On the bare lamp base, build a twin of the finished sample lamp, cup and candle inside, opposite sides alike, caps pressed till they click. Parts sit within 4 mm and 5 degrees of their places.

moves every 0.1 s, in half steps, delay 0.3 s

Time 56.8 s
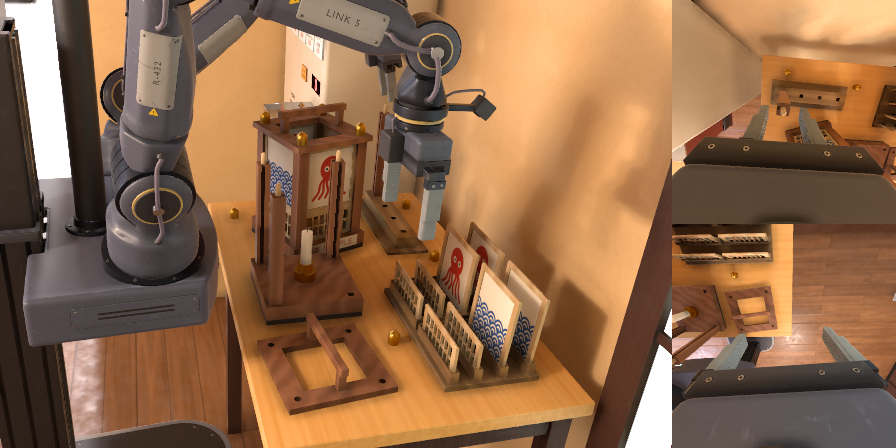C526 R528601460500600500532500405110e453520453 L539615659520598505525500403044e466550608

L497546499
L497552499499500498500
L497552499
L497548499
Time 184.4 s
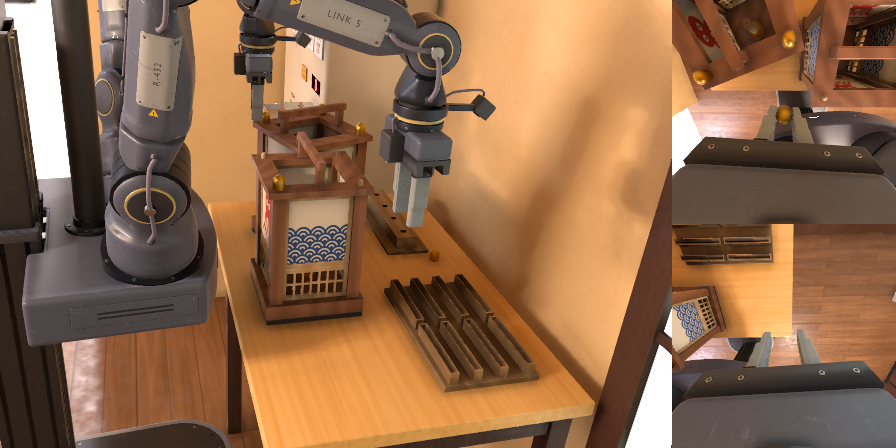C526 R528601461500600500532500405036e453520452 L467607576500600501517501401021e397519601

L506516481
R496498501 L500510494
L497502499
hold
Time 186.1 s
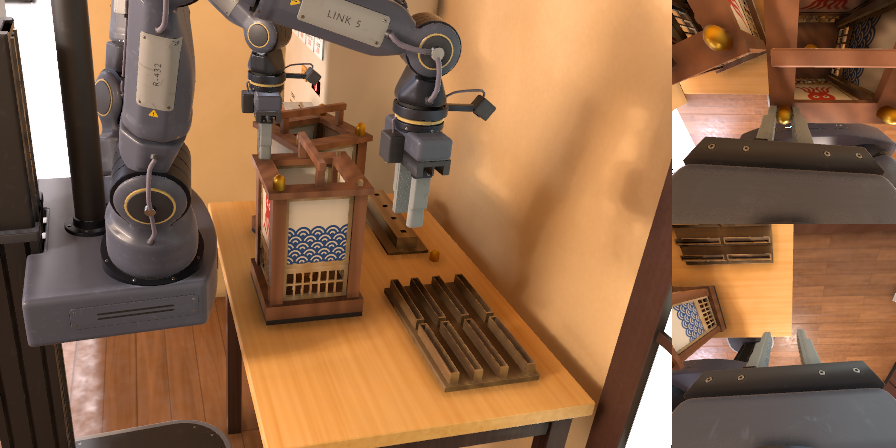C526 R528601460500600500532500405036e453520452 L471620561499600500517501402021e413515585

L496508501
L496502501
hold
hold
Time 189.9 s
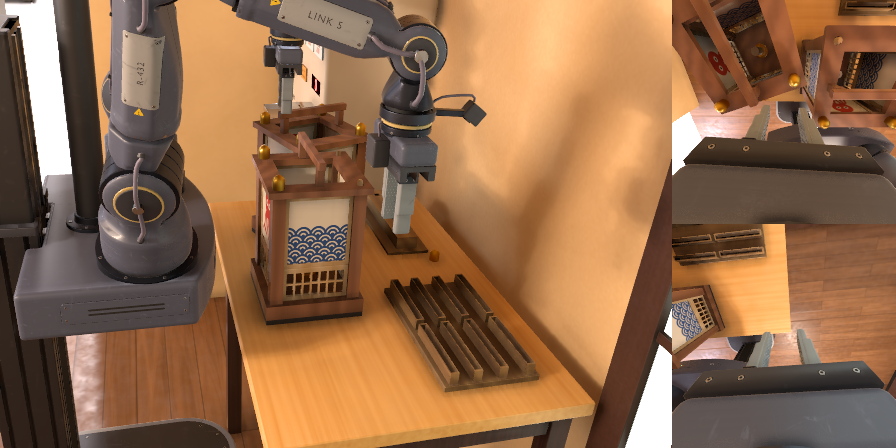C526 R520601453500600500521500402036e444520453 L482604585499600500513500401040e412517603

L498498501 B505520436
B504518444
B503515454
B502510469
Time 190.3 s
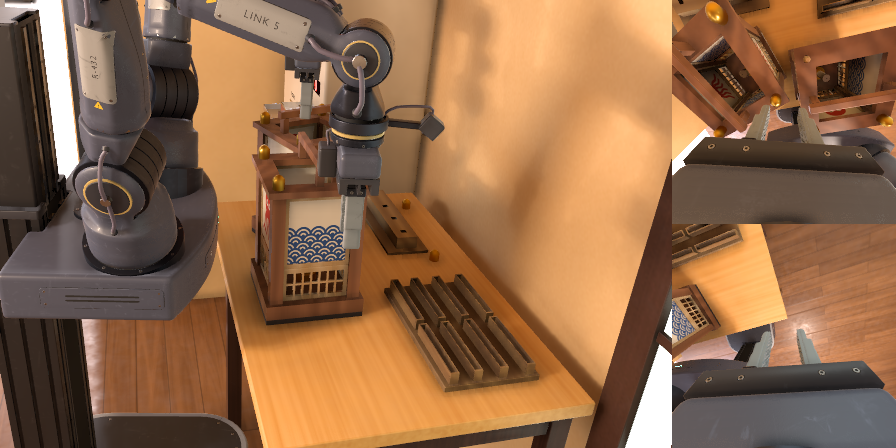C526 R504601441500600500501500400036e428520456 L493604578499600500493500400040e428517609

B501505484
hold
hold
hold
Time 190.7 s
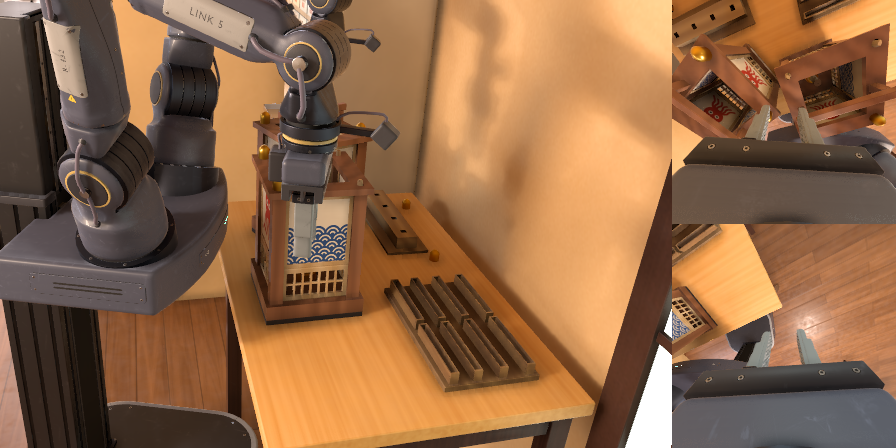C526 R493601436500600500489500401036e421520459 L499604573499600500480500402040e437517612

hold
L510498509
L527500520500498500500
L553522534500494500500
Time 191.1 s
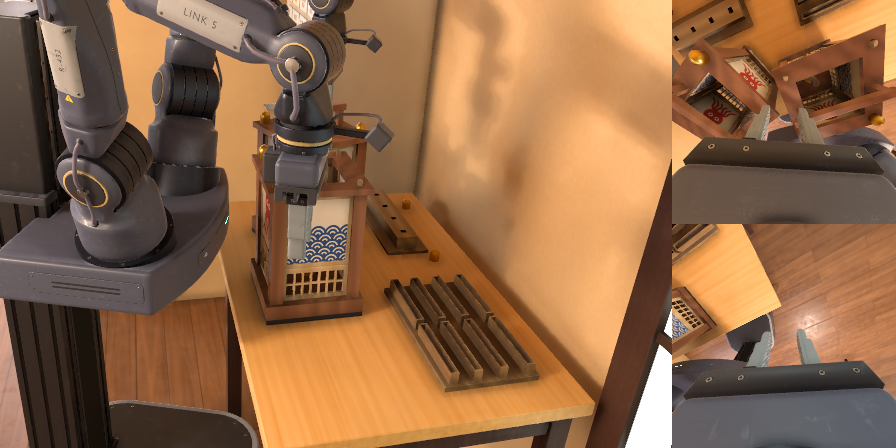C526 R492601435500600500489500401036e421520459 L499604573499600500480500402040e437517612

L572548546500494500500
L582562553500494500500
L587566557499494498500
L587564557501492497500
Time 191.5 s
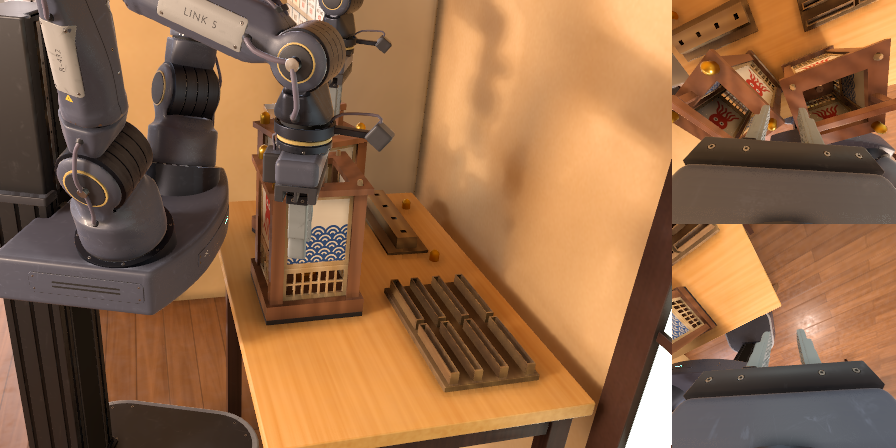C526 R492601435500600500489500401036e421520459 L505606577499600500482499402040e440517607

L583564557501492497500
L581566562499494498500
L576568566499494498500
L568568573501492497500
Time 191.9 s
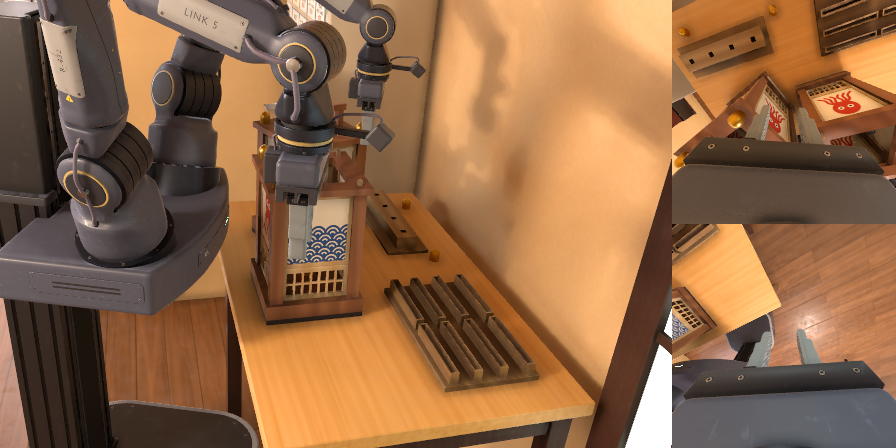C526 R493601435500600500489500401036e421520459 L527622590499600500488500401040e464522594

L562570580501492497500
L551568586499494498500
L542568591499492498500
L532566597499492498500
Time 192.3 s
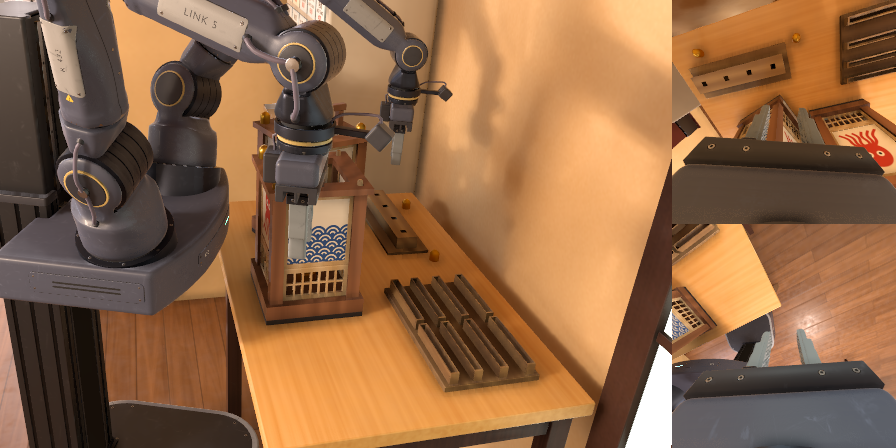C526 R493601435500600500489500401036e421520459 L541635603499600500493500400040e479530595

L524566600499494498500
L518564600501494497500
L514566601501492497500
L513564604501492497500
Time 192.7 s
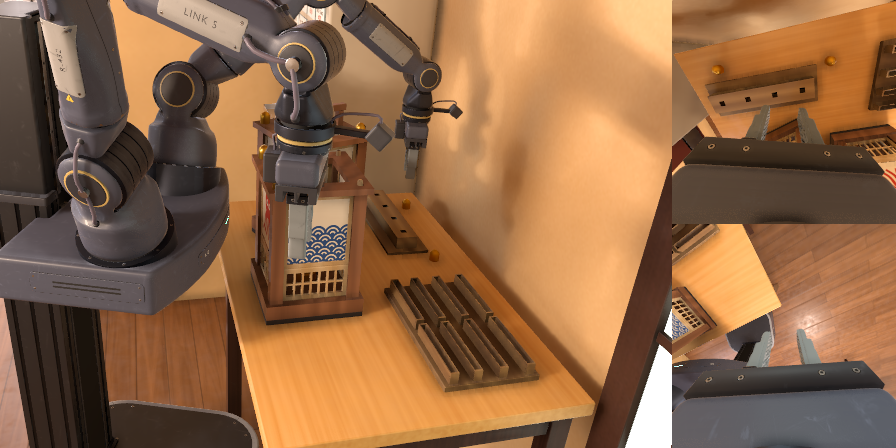C526 R493601435500600500489500401036e421520459 L551650622499600500498500400040e492544603

L512564602499494498500
L511558592499494498500
L510550573502494499500
L507540547
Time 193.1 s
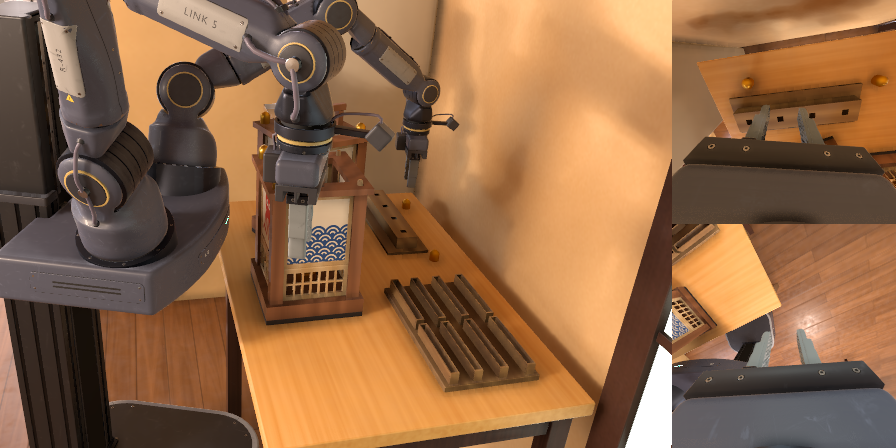C526 R493601435500600500489500401036e421520459 L556665644500600500503500400040e500559615

L501530521
L498516507
hold
hold
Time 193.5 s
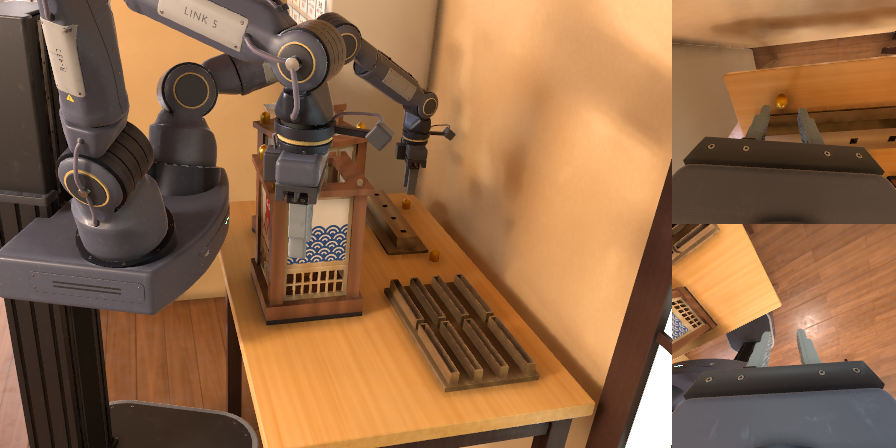C526 R493601436500600500489500401036e421520459 L558677661499600500507500400040e503576625

hold
hold
hold
L499496498
hold
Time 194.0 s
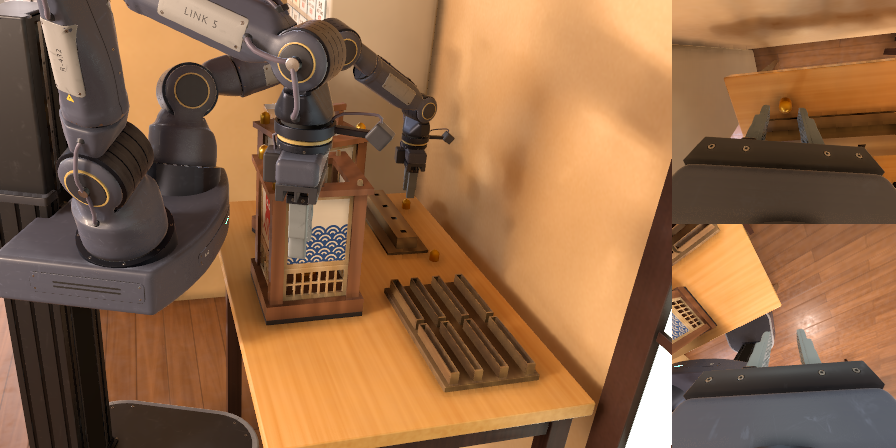C526 R493601436500600500489500401036e421520459 L558679662500600500507500400040e503578625

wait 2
L495512498499498498500
L494528496e507518497
L494534496
L497530497
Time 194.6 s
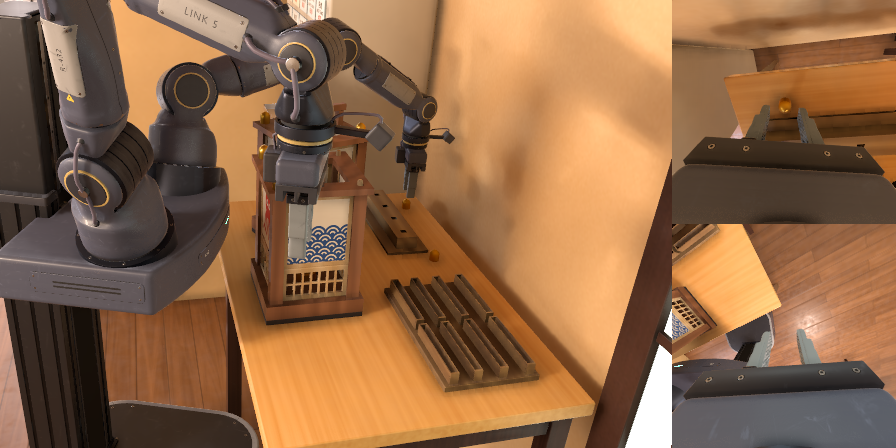C526 R493601436500600500489500401036e421520459 L558679662500600500507500400040e503578625

L497524499
L498516501
L498508501
hold
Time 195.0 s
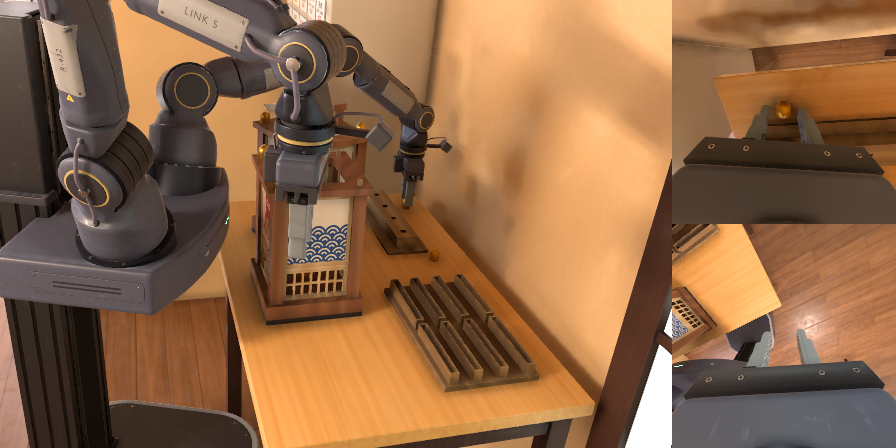C526 R493601436500600500489500401036e421520459 L557686661500600500508500400040e504581625

hold
hold
L497498499500500500460
hold
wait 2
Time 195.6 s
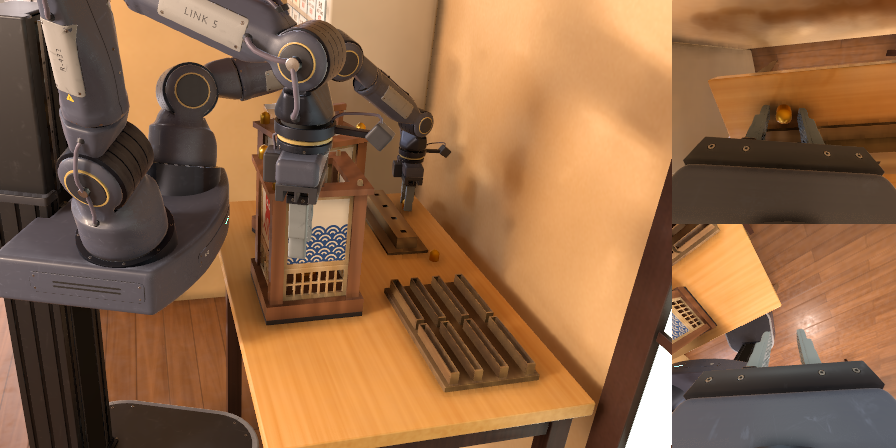C526 R493601436500600500489500401036e421520459 L557688661500600500508500400040e504583625

hold
hold
L499488496
L497468493500502500500
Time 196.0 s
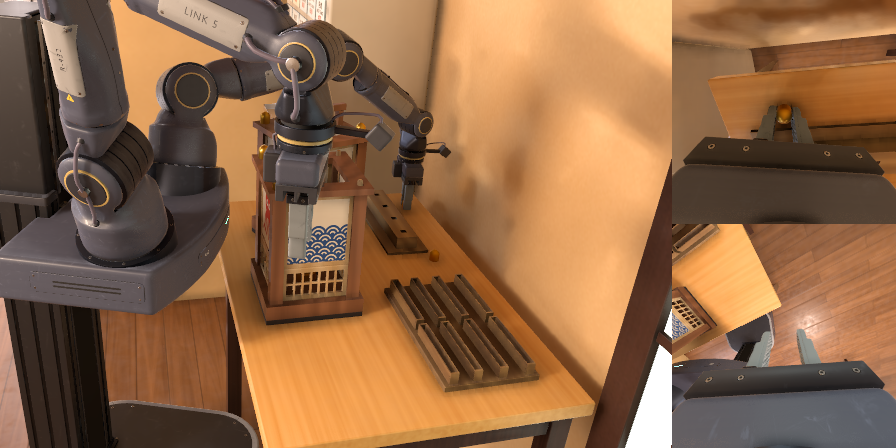C526 R493601436500600500489500401036e421520459 L557688661500600500508500400021e504583625

L491450471500510500500
L484438440500518500500
L479430416500524500500
L477430408500526500500
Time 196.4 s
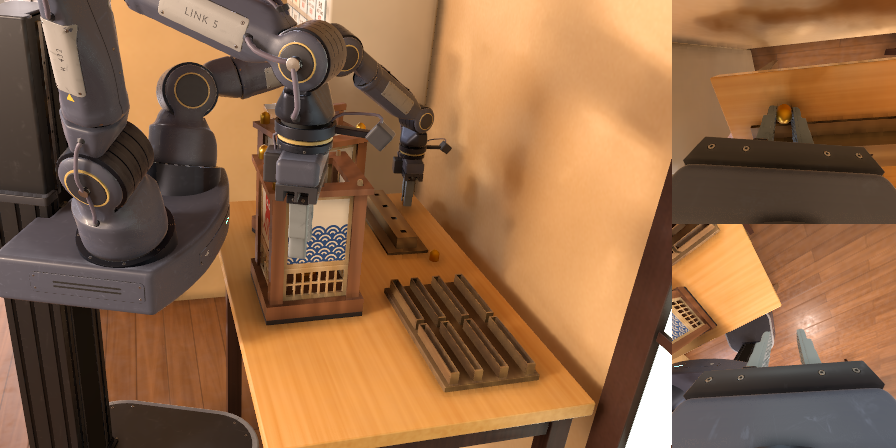C526 R493601436500600500489500401036e421520459 L557684660500600500506500400021e504580625

L477430408498526501500
L477430408499528503500
L474430407501528502500
L470428407500528500500
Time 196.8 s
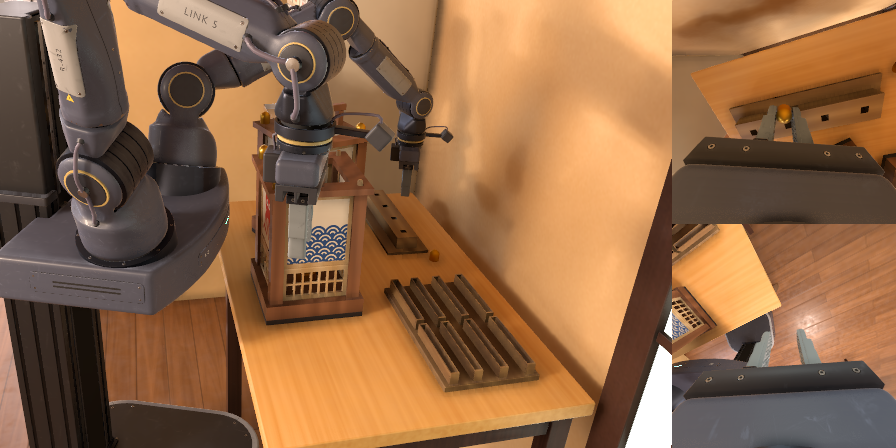C526 R493601435500600500489500401036e421520459 L553669641501600500488500401021e500561616

L465428411500526500500e452434458
L461426412498528501500e447438460
L457428418498528501500e444442470
L454430421500526500500e439446478
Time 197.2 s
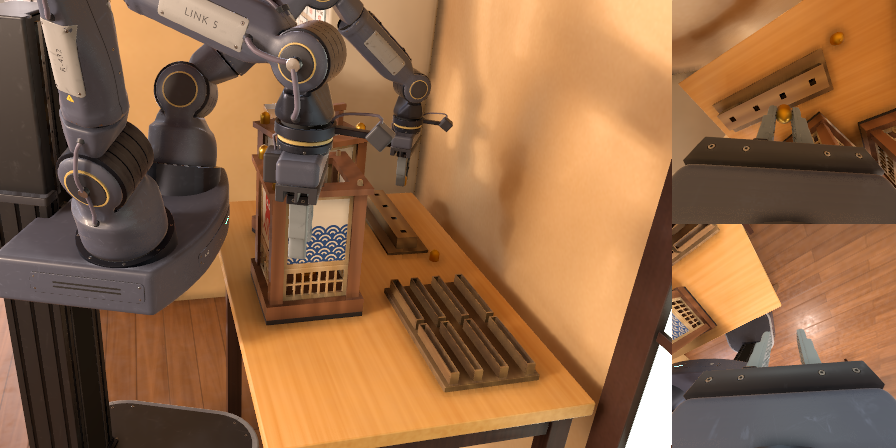C526 R493601435500600500489500401036e421520459 L545652619501600500465500406021e488540604

L448430423501526502500
L442430425501528502500
L439428427500528500500
L436430430498526501500
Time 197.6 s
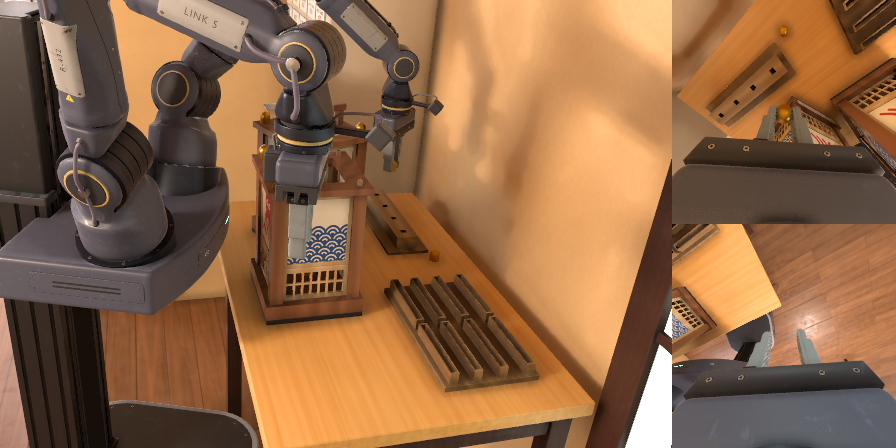C526 R493601435500600500489500401036e421520459 L537638603501600500448500414021e478530600

L432430431499526503500
L432430431501528502500
L438436436500526500500
L444442442500522500500
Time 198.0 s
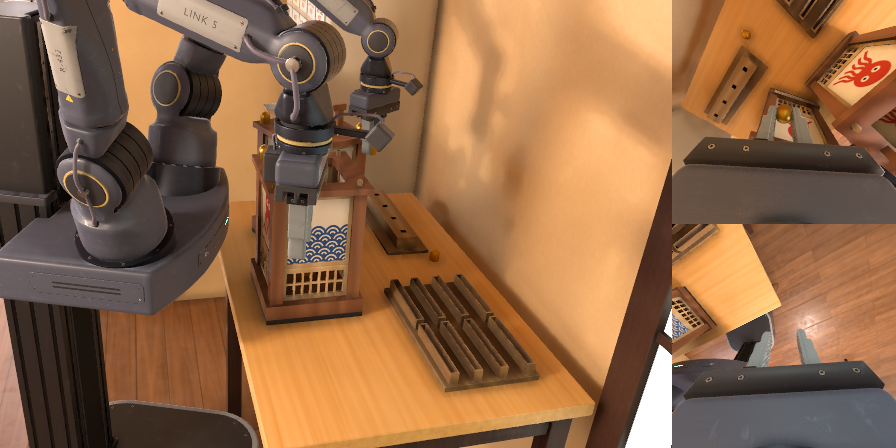C526 R492601435500600500489500401036e421520459 L523623587501600499431500427021e461521600

L459462458501516502500
L473486474499510503500
L485502488498506501500
L492502496
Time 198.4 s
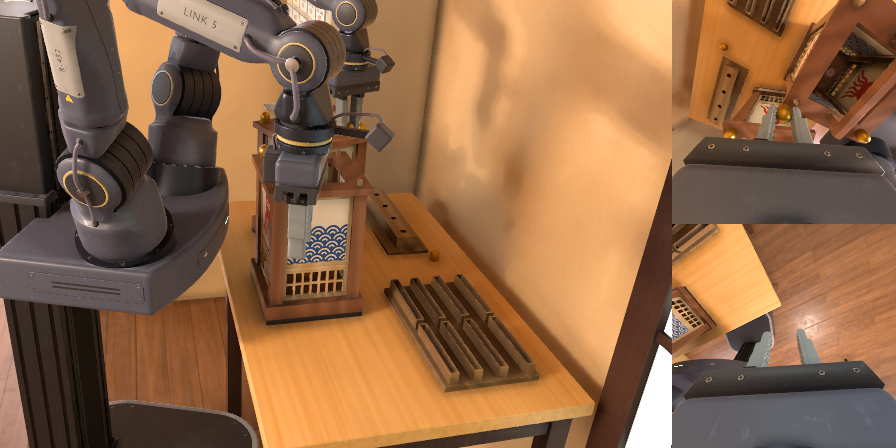C526 R492601435500600500489500401036e421520459 L510610574501600500419501441021e447517605

hold
hold
hold
hold
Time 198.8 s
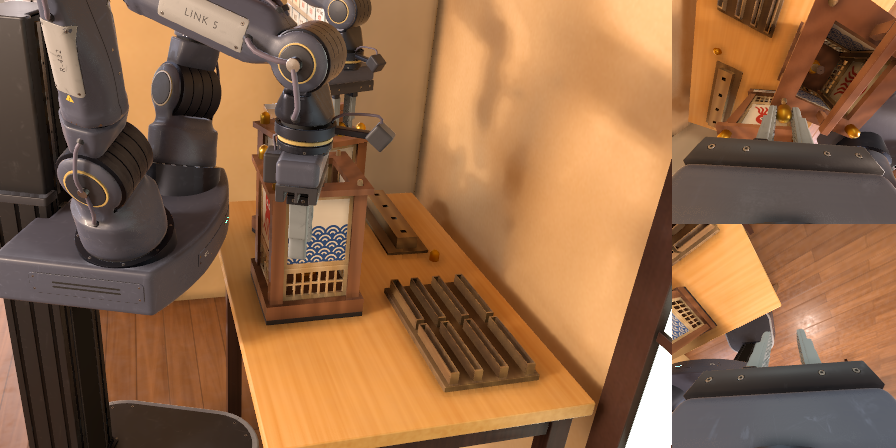C526 R493601435500600500489500401036e421520459 L507609571501600499417500444021e445517606

hold
L499500503
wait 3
L498516501503500501500
L496532501
L498534501501500502500
L498528501
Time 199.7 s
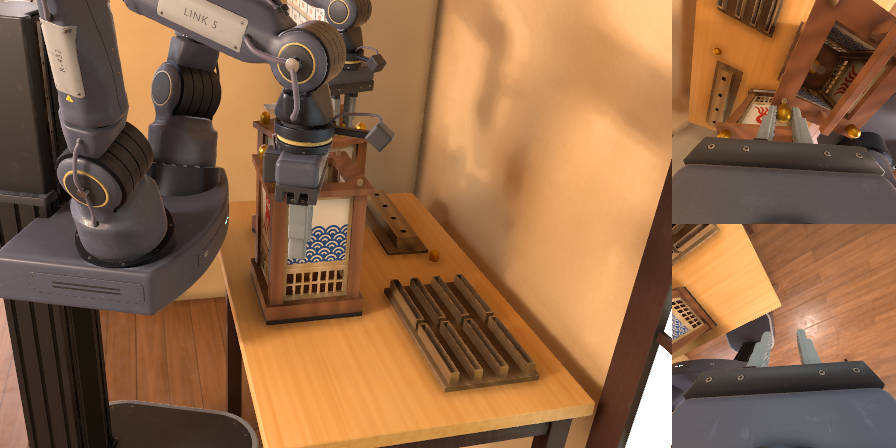C526 R492601435500600500489500401036e421520459 L508610571501600500417500444021e445517606

L496522501
L496518501
L498516501
L500516500
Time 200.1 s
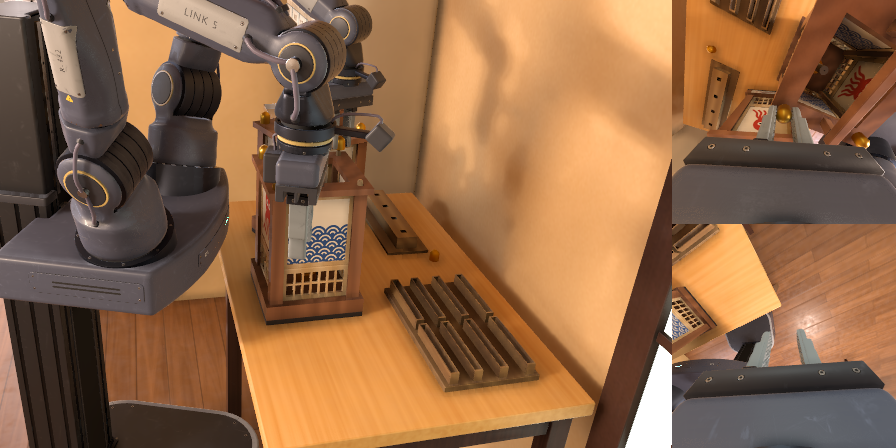C526 R493601435500600500489500401036e421520459 L507617571499600501417500444021e449518603

L498516501
L497522503
hold
hold
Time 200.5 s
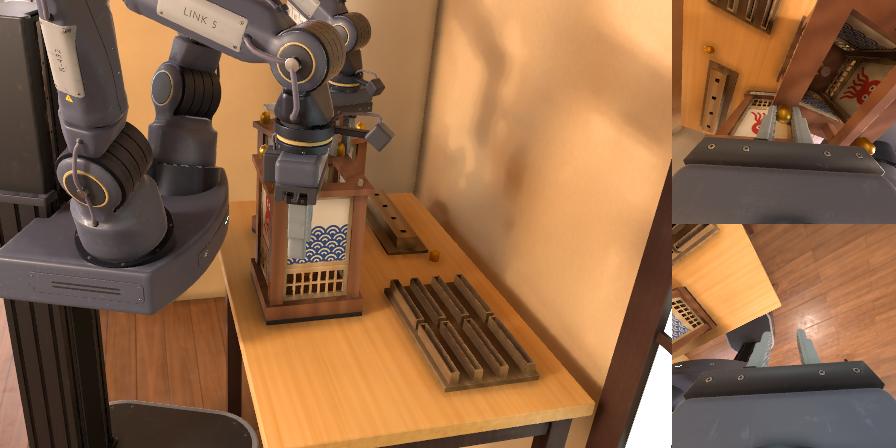C526 R492601435500600500489500401036e421520459 L508620571499600500417500444021e450518602

L496510501
L496504501
hold
hold
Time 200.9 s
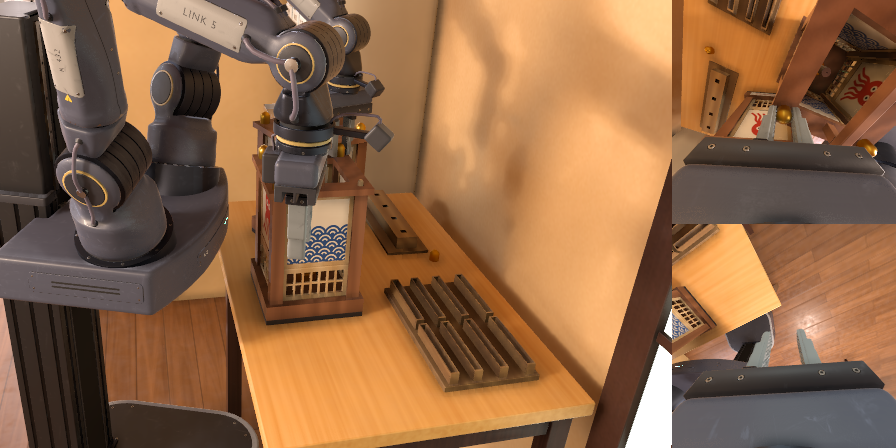C526 R492601435500600500489500401036e421520459 L508620571500600500417500444021e451518602

L497498503
L497494503
hold
hold
hold
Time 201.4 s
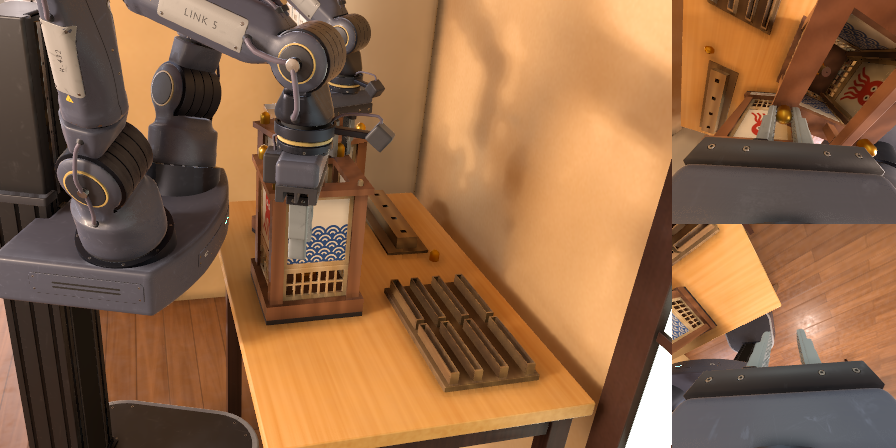C526 R493601435500600500489500401036e421520459 L508620571499600500417500444021e451518602

hold
L498500501502500499519
L498504501
hold
hold
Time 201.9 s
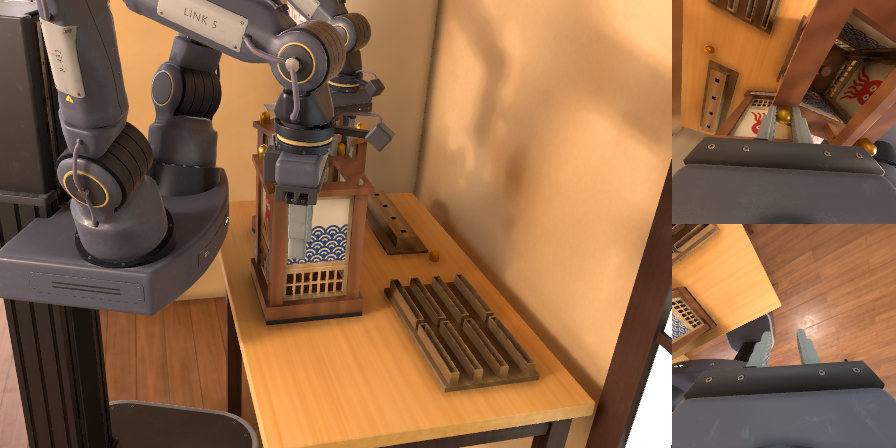C526 R493601435500600500489500401036e421520459 L507620571499600500417500444021e450518602

hold
L498496501
L498482501
L498466501
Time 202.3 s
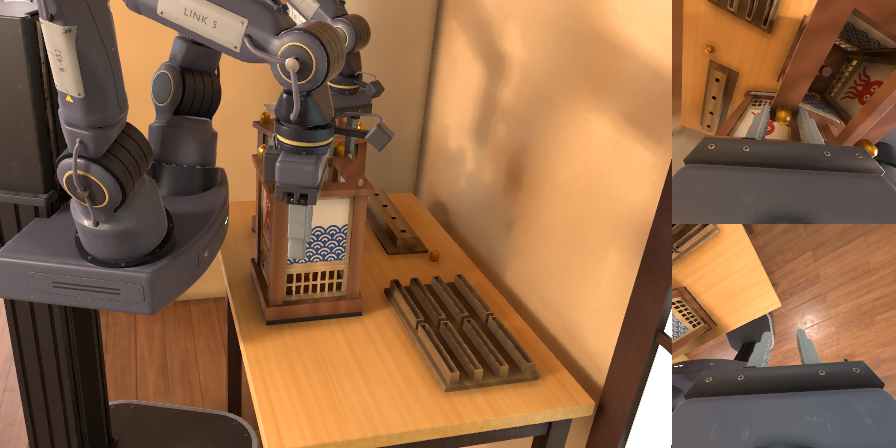C526 R493601435500600500489500401036e421520459 L507621571500600501417500444040e451518602

L499454503
L506450504
L533472513498496501500
L562504524498492501500
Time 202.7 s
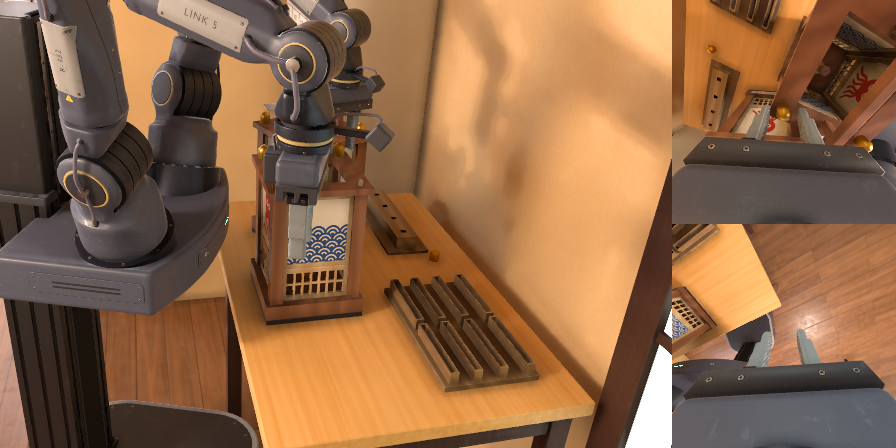C526 R493601435500600500489500401036e421520459 L507616571500600501417500444040e448517604

L577538529500492500500
L582560531500492500500
L579572530500492500500e587530457
L577578529499492498500
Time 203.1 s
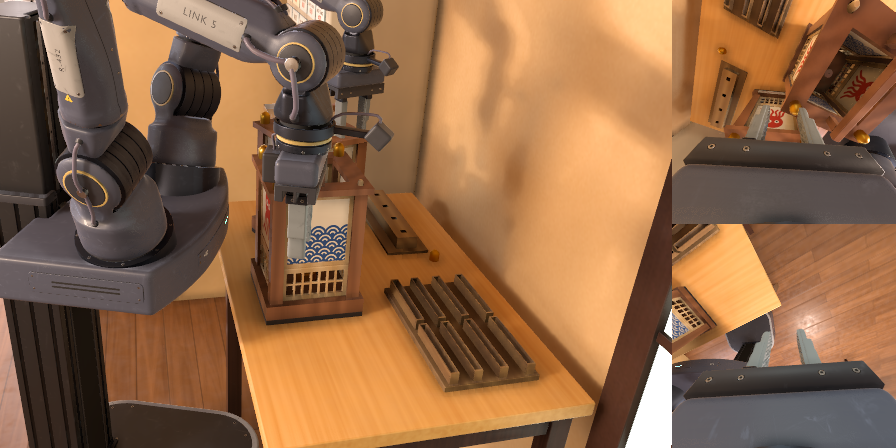C526 R492601435500600500489500401036e421520459 L515611574499600500419500442040e451518602

L574580528499492498500
L570584527499492498500
L567588526501494497500
L565588525501494497500
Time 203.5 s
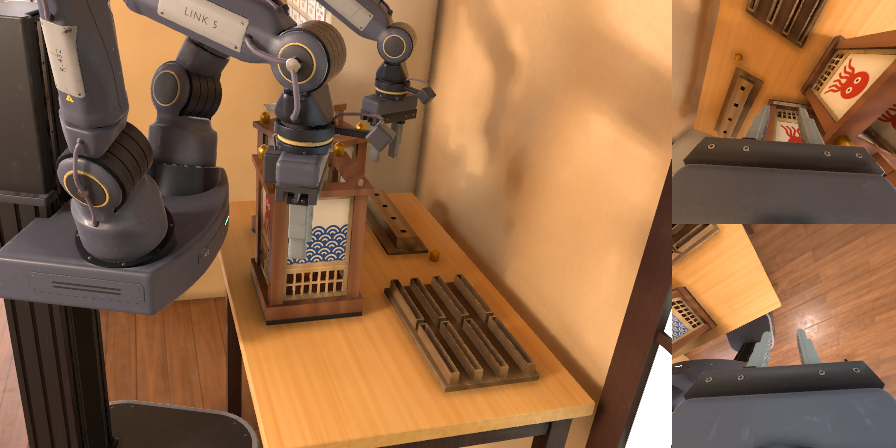C526 R493601435500600500489500401036e421520459 L533627580499600500422499437040e470525594

L561590522499494498500
L560592523499494498500
L560594523499494496500
L556590520499494496500
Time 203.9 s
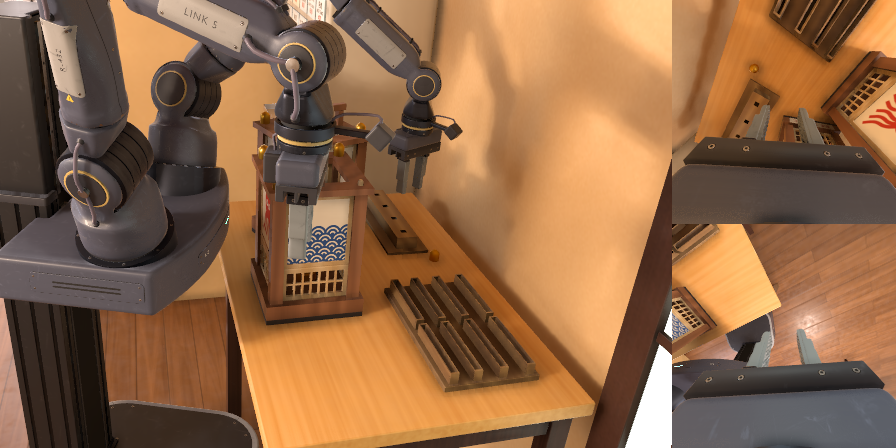C526 R493601435500600500489500401036e421520459 L548646585499600501426500433040e488538591

L549584518499494498500
L539568513499496498500
L522550509
L508532504
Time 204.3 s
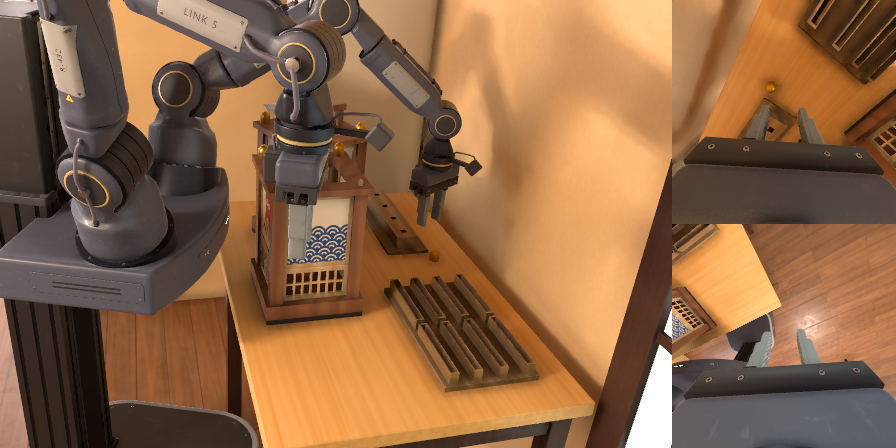C526 R493601435500600500489500401036e421520459 L562666590499600500429500430040e502556591

L503516501
hold
L498498501500498500500
hold
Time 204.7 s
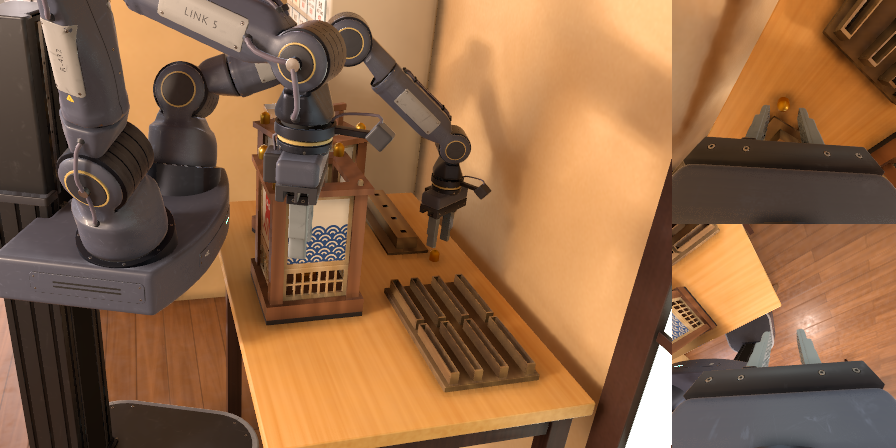C526 R493601435500600500489500401036e421520459 L567678592500600500430500429040e508568592

hold
hold
hold
L495514504
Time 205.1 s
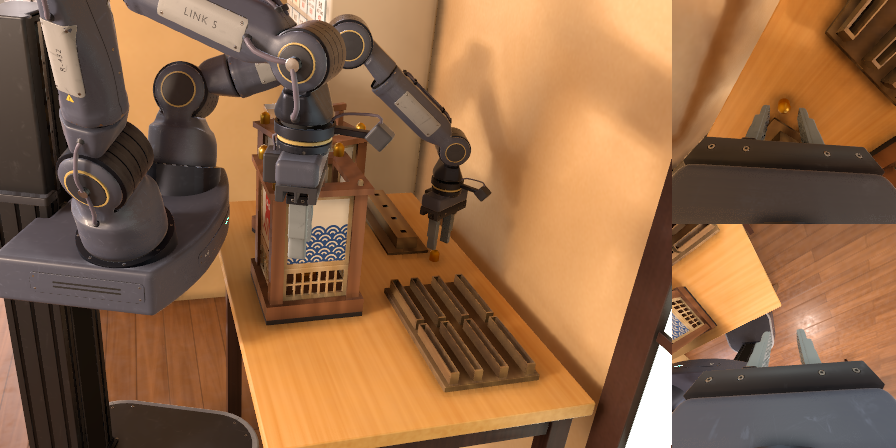C526 R493601435500600500489500401036e421520459 L568679592500600500431500428040e508569592

L493528505501502497500
L493532505
L497528503500500500500
L497524503
L498518501
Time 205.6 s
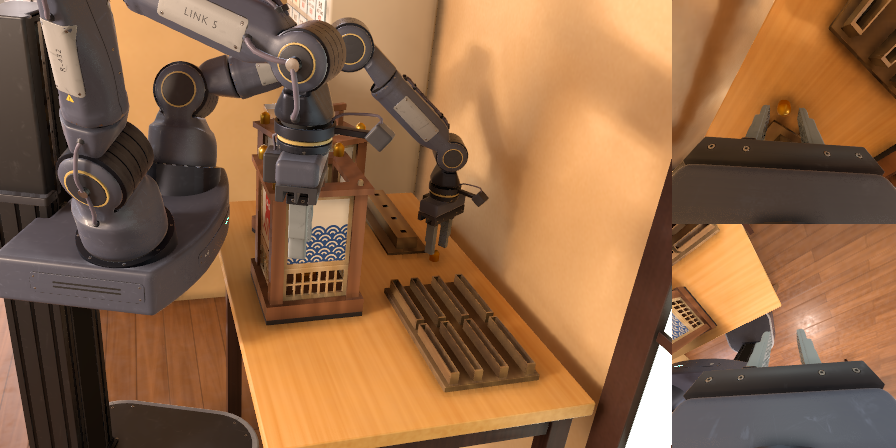C526 R493601435500600500489500401036e421520459 L567683592501600500430501428040e509570592

L498508501
L498502501
hold
hold
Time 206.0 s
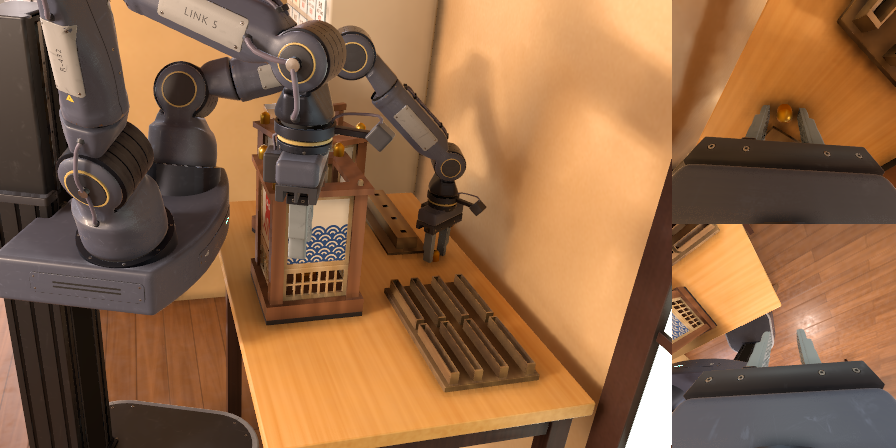C526 R493601435500600500489500401036e421520459 L567688593500600500430500428040e510574592

L500498500500500500460
hold
hold
hold
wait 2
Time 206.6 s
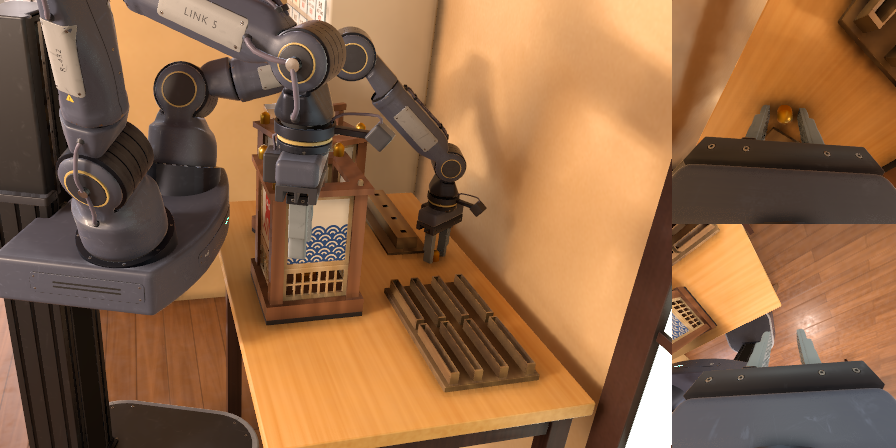C526 R493601435500600500489500401036e421520459 L567688593500600500430500428030e510575592

L496488500
L492466496
L483440483
L467420463e471426473
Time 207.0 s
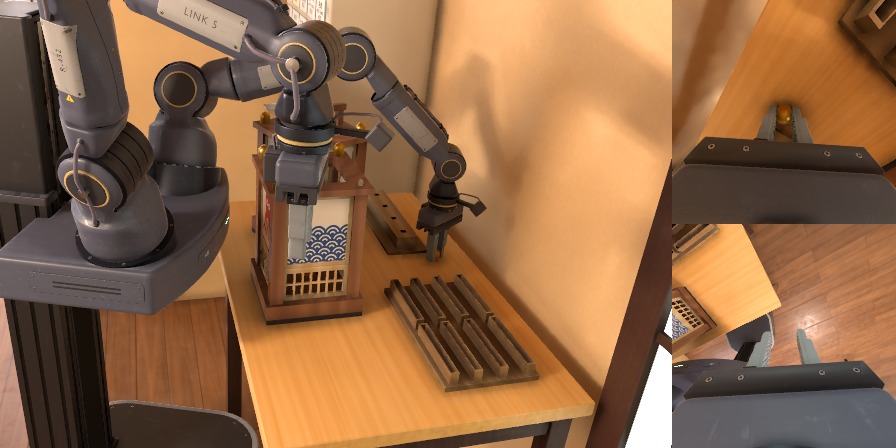C526 R493601435500600500489500401036e421520459 L567688593500600500430500428020e510574592

L458406450
L452404445
L450402446
L449400444
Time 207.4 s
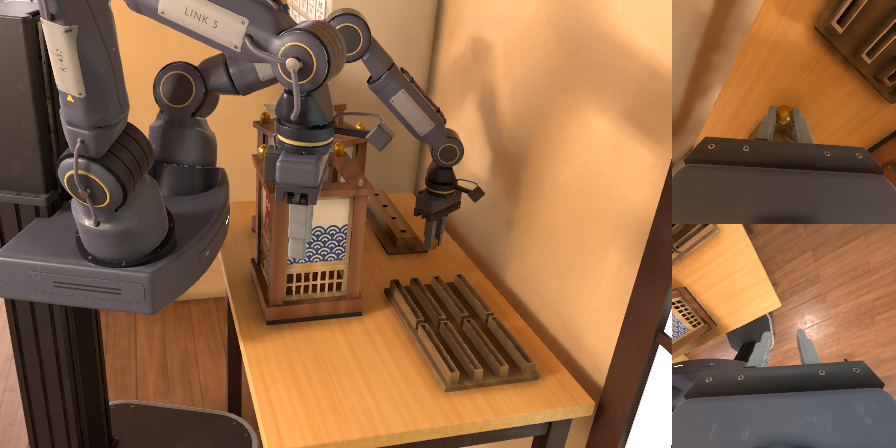C526 R493601436500600500489500401036e421520459 L563676588501600500430501428020e506563590

L449402442
L447404438
L445410439
L442412436
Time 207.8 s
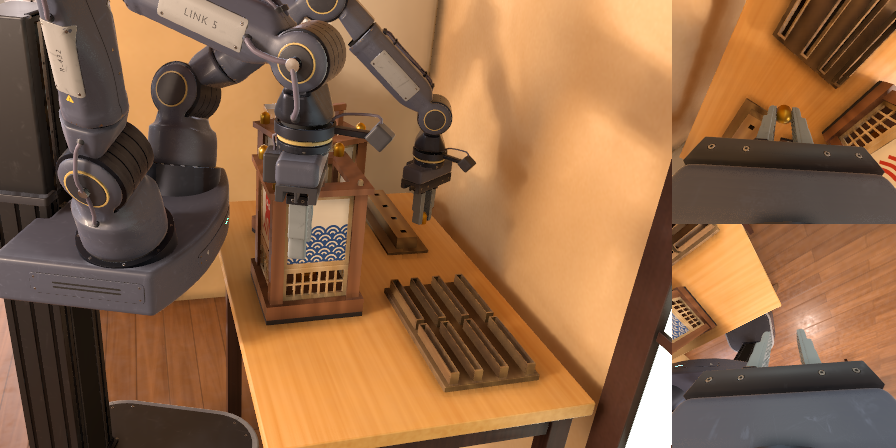C526 R493601435500600500489500401036e421520459 L553655576501600500430501428020e494545584

L441416432
L438420431
L437422429
L435426428e441470486
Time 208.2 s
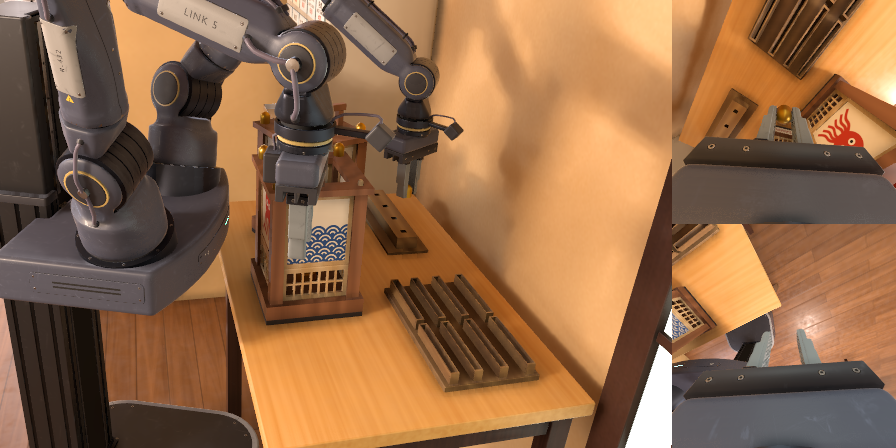C526 R493601435500600500489500401036e421520459 L539633561501600500430501428020e475528581

L437432429
L445442437
L458460451
L472484470
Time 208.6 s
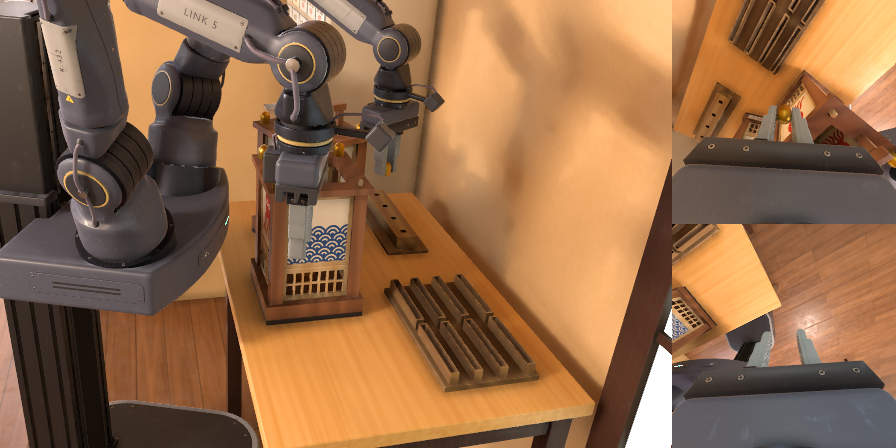C526 R493601435500600500489500401036e421520459 L525616545501600500430501428020e462522578

L484500485
hold
hold
hold
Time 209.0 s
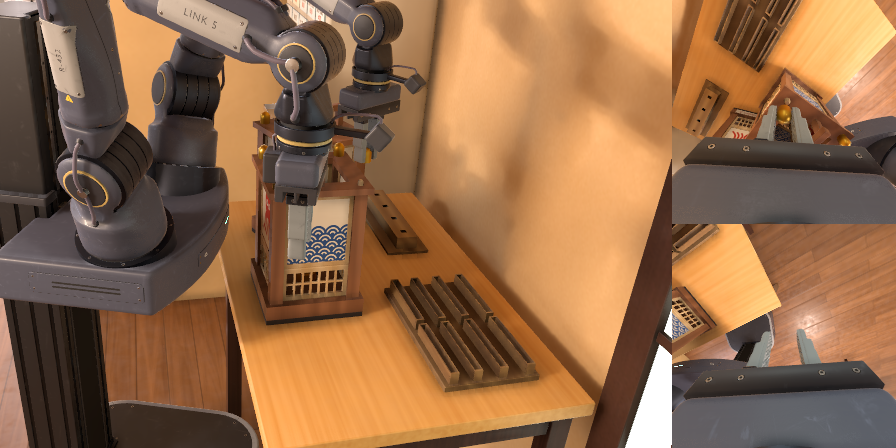C526 R492601435500600500489500401036e421520459 L517609536500600501430501428020e458520577

L499516503
L499532503499500498500
L499534503
L497528503
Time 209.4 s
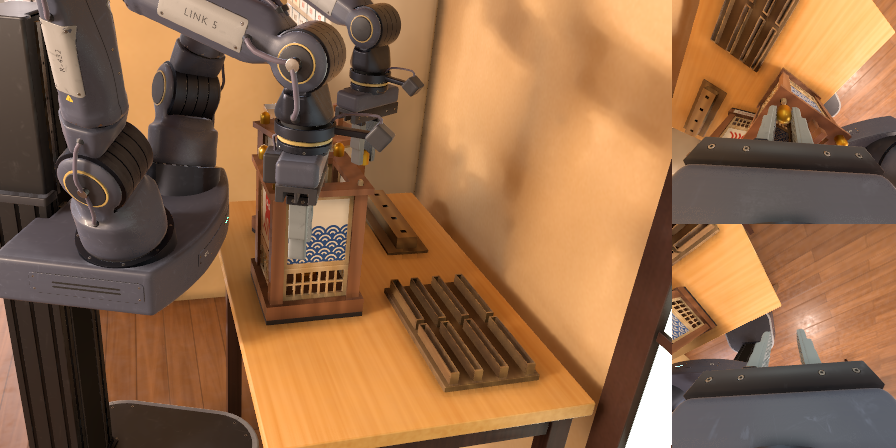C526 R493601435500600500489500401036e421520459 L517610535500600500430500428020e458520577

L497522503
L499518503
L498516501
L498516501
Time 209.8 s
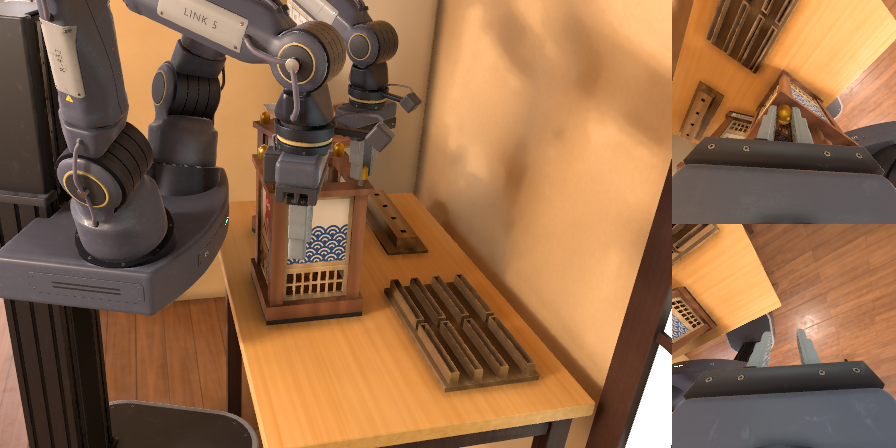C526 R493601435500600500489500401036e421520459 L517617535501600500430501428020e460521575

L499516503
L497522503
hold
hold
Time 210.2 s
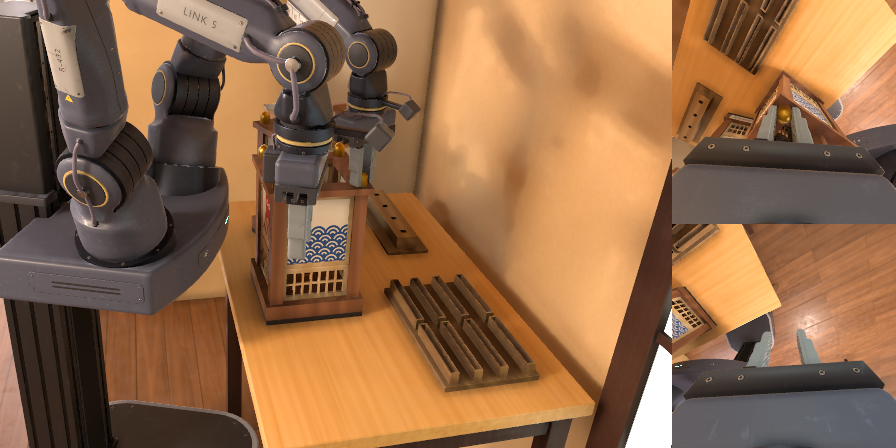C526 R492601435500600500489500401036e421520459 L517620535501600500430501428020e461522574

L498512505
L498506505
hold
hold
L497500503
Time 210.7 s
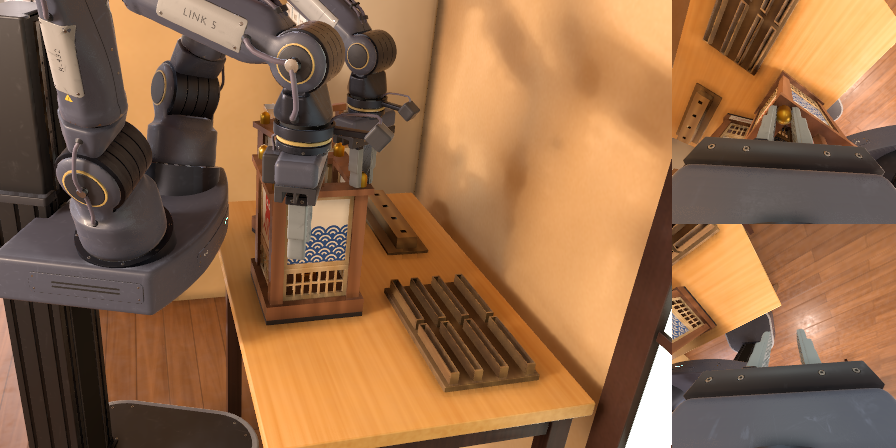C526 R492601435500600500489500401036e421520459 L517620535501600500430501428020e461522574

L497496503
L497494503
hold
hold
L499496503
